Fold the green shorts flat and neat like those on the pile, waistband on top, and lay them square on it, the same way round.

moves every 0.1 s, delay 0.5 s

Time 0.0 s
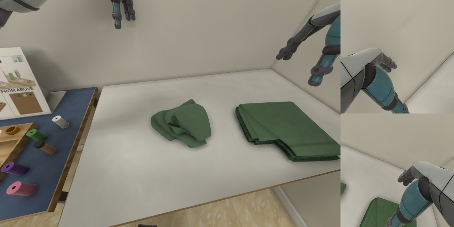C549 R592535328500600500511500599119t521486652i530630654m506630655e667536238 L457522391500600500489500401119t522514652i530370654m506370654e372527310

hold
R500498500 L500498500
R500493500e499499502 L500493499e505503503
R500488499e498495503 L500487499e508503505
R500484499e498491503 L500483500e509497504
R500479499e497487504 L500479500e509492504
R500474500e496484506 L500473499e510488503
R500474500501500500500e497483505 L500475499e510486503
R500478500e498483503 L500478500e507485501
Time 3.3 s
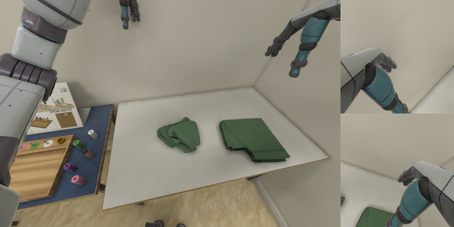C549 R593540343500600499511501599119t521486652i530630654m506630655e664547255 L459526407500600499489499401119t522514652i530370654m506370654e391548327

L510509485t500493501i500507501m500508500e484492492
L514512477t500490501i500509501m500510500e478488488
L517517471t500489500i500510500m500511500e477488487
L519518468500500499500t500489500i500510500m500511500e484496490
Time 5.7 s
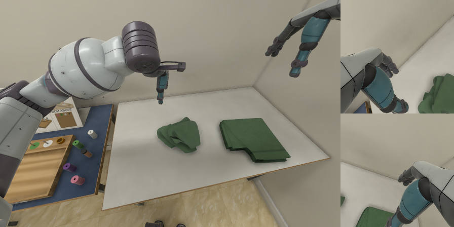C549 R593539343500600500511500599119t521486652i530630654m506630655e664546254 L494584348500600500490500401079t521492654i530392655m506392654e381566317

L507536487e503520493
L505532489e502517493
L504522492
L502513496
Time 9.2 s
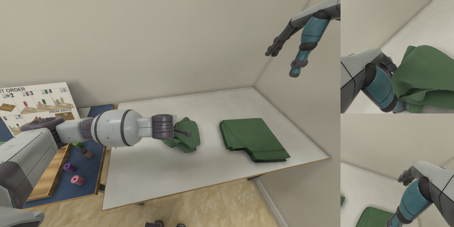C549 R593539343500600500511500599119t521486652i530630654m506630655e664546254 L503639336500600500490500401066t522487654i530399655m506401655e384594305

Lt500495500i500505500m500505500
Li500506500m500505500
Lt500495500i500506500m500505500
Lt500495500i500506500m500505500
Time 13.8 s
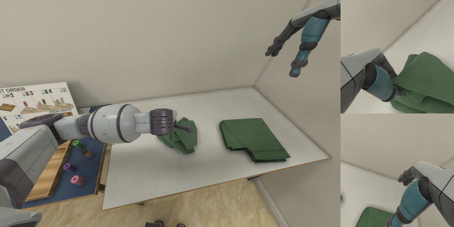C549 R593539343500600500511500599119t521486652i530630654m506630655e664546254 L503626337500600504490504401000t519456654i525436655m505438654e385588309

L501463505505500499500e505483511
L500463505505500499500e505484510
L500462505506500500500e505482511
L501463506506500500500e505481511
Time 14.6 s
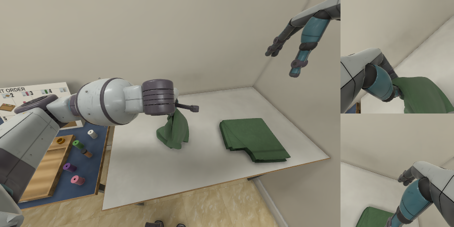C549 R593539343500600500511500599119t521486652i530630654m506630655e664546254 L503594341502599515490515402000t519456654i525436655m505438654e389574319

L500464509506500499500e499467507
L500464510506500499500e501476505
L501464511506500499500e499471504
L501465511506500499500e497463503
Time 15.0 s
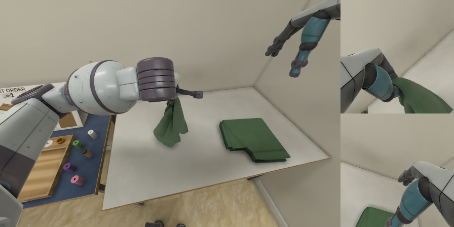C549 R593539343500600500511500599119t521486652i530630654m506630655e664546254 L503578345502597524490524403000t519456654i525436655m505438654e390564323

L501465511505500499500e498469502
L500468510505500500500e500480502
L500473509505500500500e501486501
L500482507503500499500e500491500
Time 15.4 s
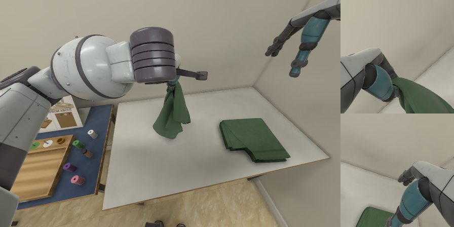C549 R593539343500600500511500599119t521486652i530630654m506630655e664546254 L504562349504595532491533406000t519456654i525436655m505438654e390551326

L500488504502500499500
L500495502
hold
hold
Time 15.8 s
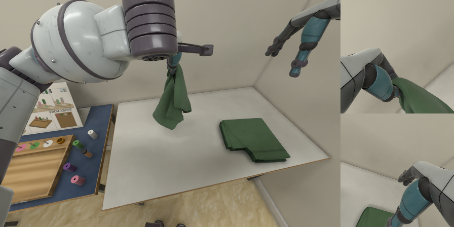C549 R593539343500600500511500599119t521486652i530630654m506630655e664546254 L504548354504592540491540409000t519456654i525436655m505438654e390541327

hold
hold
hold
hold
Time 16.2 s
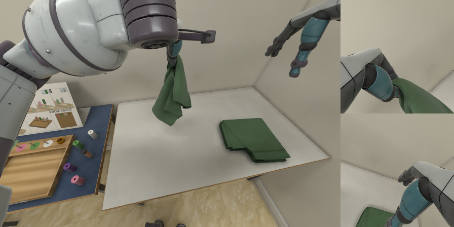C549 R593539343500600500511500599119t521486652i530630654m506630655e664546254 L504544356504591542491542410000t519456654i525436655m505438654e390539327

hold
hold
hold
hold
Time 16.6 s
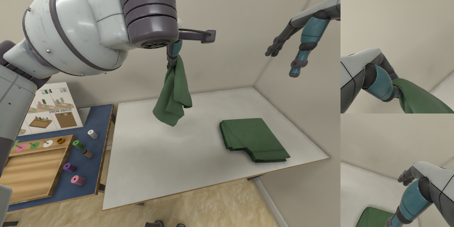C549 R593539343500600500511500599119t521486652i530630654m506630655e664546254 L504544356504591542491542410000t519456654i525436655m505438654e390539327

hold
hold
hold
hold
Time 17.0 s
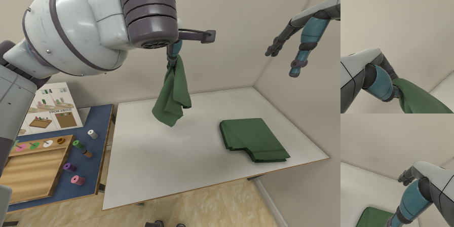C549 R593539343500600500511500599119t521486652i530630654m506630655e664546254 L504544356504591542491542410000t519456654i525436655m505438654e390539327

hold
hold
hold
hold
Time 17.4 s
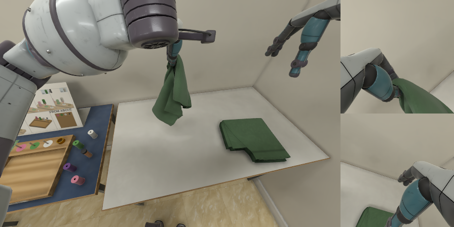C549 R593539343500600500511500599119t521486652i530630654m506630655e664546254 L504544356504591542491542410000t519456654i525436655m505438654e390539327

hold
hold
hold
hold
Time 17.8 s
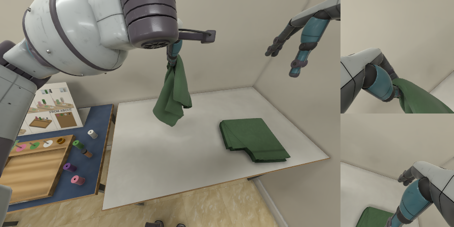C549 R593539343500600500511500599119t521486652i530630654m506630655e664546254 L504544356504591542491542410000t519456654i525436655m505438654e390539327

hold
hold
hold
hold
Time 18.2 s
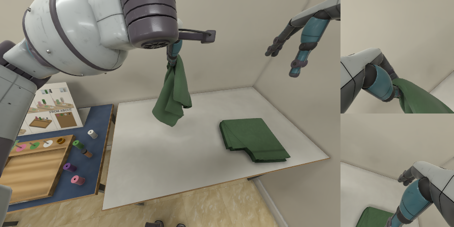C549 R593539343500600500511500599119t521486652i530630654m506630655e664546254 L504544356504591542491542410000t519456654i525436655m505438654e390539327

hold
hold
hold
hold
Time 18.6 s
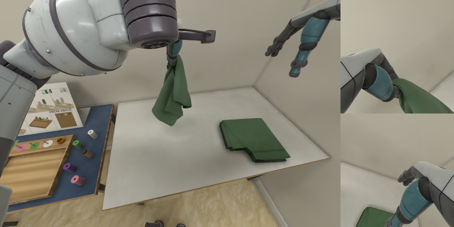C549 R593539343500600500511500599119t521486652i530630654m506630655e664546254 L504544356504591542491542410000t519456654i525436655m505438654e390539327

hold
hold
hold
hold
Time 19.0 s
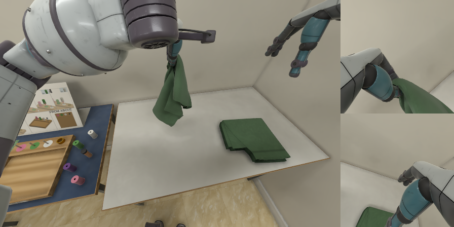C549 R593539343500600500511500599119t521486652i530630654m506630655e664546254 L504544356504591542491542410000t519456654i525436655m505438654e390539327

hold
hold
hold
hold
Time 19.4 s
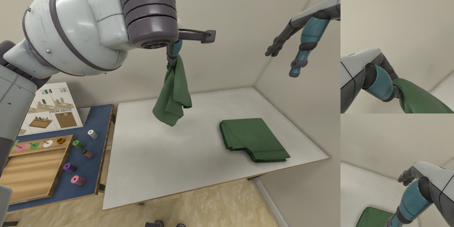C549 R593539343500600500511500599119t521486652i530630654m506630655e664546254 L504544356504591542491542410000t519456654i525436655m505438654e390539327

hold
hold
hold
hold
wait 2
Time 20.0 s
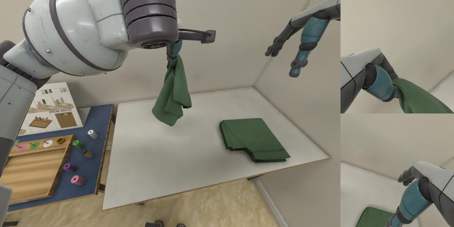C549 R593539343500600500511500599119t521486652i530630654m506630655e664546254 L504544356504591542491542410000t519456654i525436655m505438654e390539327

Re501496498
Re504487492
Re505484490
Re505485489
Re504485490
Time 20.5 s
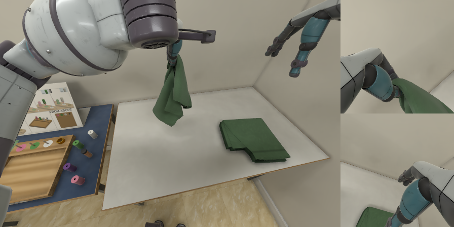C549 R593539343500600500511500599119t521486652i530630654m506630655e664546254 L504544356504591542491542410000t519456654i525436655m505438654e390539327

Re504484489
Re503487491
Re503488491
Re502487492
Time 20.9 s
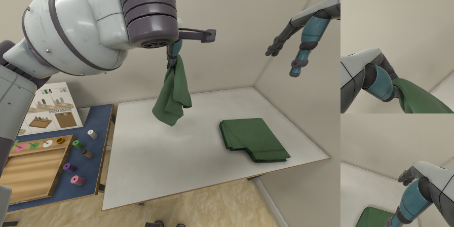C549 R593539343500600499511501599119t521486652i530630654m506630655e666540251 L504544356504591542491542410000t519456654i525436655m505438654e390539327

Re502487492
Re502487492
Re502488492
Re502489492
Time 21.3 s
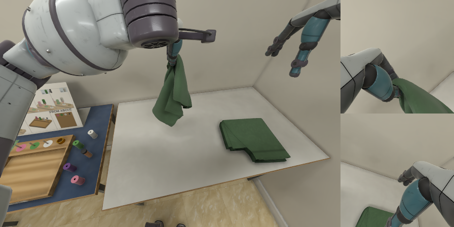C549 R593539343500600499511501599119t521486652i530630654m506630655e667534247 L504544356504591542491542410000t519456654i525436655m505438654e390539327

Re501487493
Re501490494
Re501492495
Re501489494
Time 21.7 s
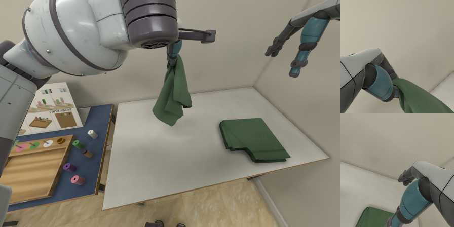C549 R593539343500600499511501599119t521486652i530630654m506630655e668528244 L504544356504591542491542410000t519456654i525436655m505438654e390539327

Re500488493 Le499498500
Re500488493
hold
Re500490494
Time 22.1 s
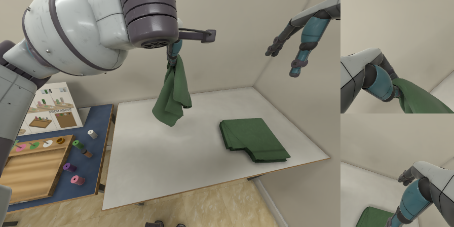C549 R593539343500600500511500599119t521486652i530630654m506630655e668524242 L504544356504591542491542410000t519456654i525436655m505438654e390539327

Re499487494
Re499489495
R500500499t500501500i500499500m500499500e499492496
R500500499t500504501i500496501m500496500e500493495 L500498499500501500500
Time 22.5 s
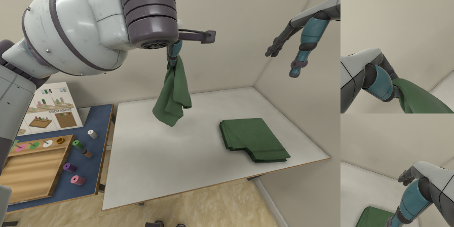C549 R593539343500600500511500599119t521486652i530630654m506630655e668520239 L504544356504591542491542410000t519456654i525436655m505438654e390538326

R499502500501499500500t500507501i500493501m500493500 L499498499500503500500
R497504499502497500500t500509501i500491501m500490500 L497498500500505500500
R495507498502496501500t500510500i500490500m500489500 L495498500500508500500
R494509499503496501500t500505500i500496500m500495500 L494497499501511500500
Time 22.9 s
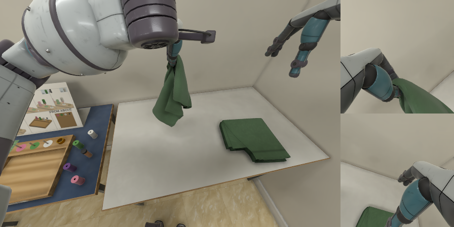C549 R593539343500600499511501599119t521487652i530629654m506630654e668515237 L504544356504591542491542410000t519456654i525436655m505438654e390538326

R493511499503495501500t500504500i500497500m500495500 L493496499501512499500
R492511498503494502500i500499500m500499500 L493496499500513499500
R493511498504494502500t500510501i500495500m500497500 L493496499500514500500
R493511499504494501500t500502500i500500499 L494497499500514500500
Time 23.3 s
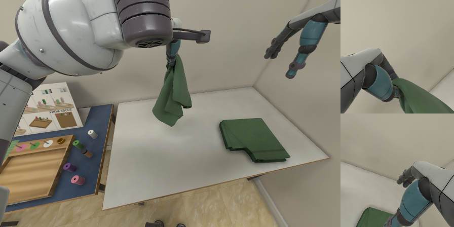C549 R592541343499600502507498600101t522497653i530618655m506619654e668515235 L503544356507591541484542411000t519456654i525436655m505438654e385539324

R493511498504494501500t500502500i500499500m500499500 L494496499500514499500
R493511498503494502500t500497499m500499500 L493496500499514499500
R492512498503494502500 L493497500499514499500
R492512499504494502500t500499500 L493497500500513499500
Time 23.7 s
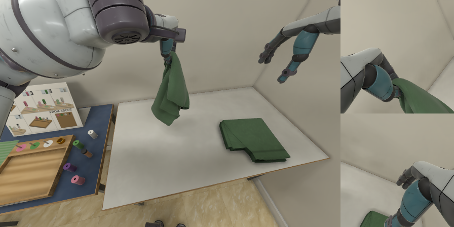C549 R589546343497600507499493600092t522503653i530614655m506615654e670519232 L501542356514591540467542416000t520455654i525436655m505438654e374542316

R493511499504494502500 L493496500500513499500
R493511498503494501500 L494496500500514499500
R493511498503494501500 L494497500499514500500
R493512499504494502500 L493496501499513500500
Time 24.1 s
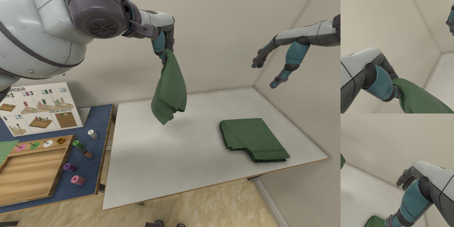C549 R585551343495599512490488599090t522503653i530614655m506614654e671522229 L498541355522591535451542424000t520455654i525436655m505438654e364543308

R493512499504495502500 L493496500500513499500
R493511498504495502500 L494497500500514499500
R492511498504494502500 L494496500499514499500e492499491
R492511499503494501500 L494496501499513500500
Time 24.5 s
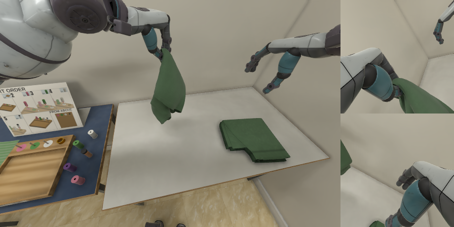C549 R582556342492598516481483597090t522503653i530613655m506614654e671525227 L496540355529591530436542435000t520455654i525436655m505438654e358544301

R493512499503494501500 L493496501500513500500
R493512499504494502500 L494497501500513500500
R493511498504494502500 L494497500499513499500
R493511498503494502500 L495496500499514499500
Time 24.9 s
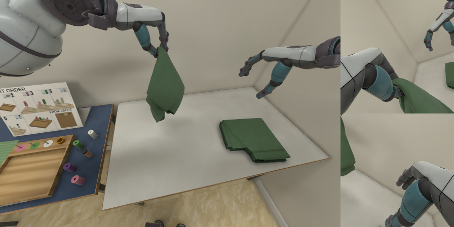C549 R578561342488597521473476593090t522503653i530613655m506614654e672528224 L494538355535591524425542449000t520455654i525436655m506438654e354544296

R493511498503494502500 L494496500500514500500
R493512499504494501500 L494497501500513501500
R493512499504494501500 L494497501499513500500
R493511499503494502500 L495497500499514500500
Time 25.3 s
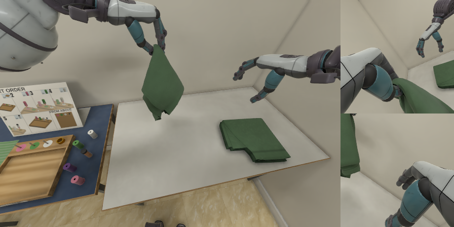C549 R575566342484595525465471589090t522503653i530613655m506614654e672530222 L491537355539591517416542465000t520455654i525436655m506438654e353546295

R493512499503494502500 L495497500499514500500e509503510
R494512499504495502500 L495497501499513501500
R493511498504495501500 L495496501500513501500
R493511498504494501500 L495496500500513501500
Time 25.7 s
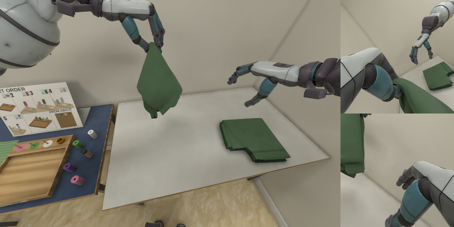C549 R571570341480594529458465584090t522503653i530613655m506614654e672532220 L488535355542590508411543483000t521455654i525436655m506438654e355549297

R493512499503494502500 L494497500499513501500
R493512499503494502500e500500502 L495497500499513500500
R493511499504494501500e500499502 L495497501500513500500
R493511499504494501500e500500503 L495497501500514501500
